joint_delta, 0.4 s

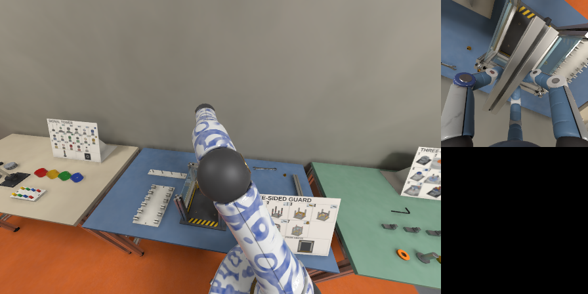R joints -63 37 -44 79 24 78 -71, 472 286 331, -6 -4 -100, 1 100 -4, 27, tips 0 -28 146, 14 11 144, -14 11 144. Torso joints 582. Base. Camera 23 165 853, 73 12 -67, 16 -99 0

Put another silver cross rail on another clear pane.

R451553516377525570599485t500512496i497492497m503492497 B500500500
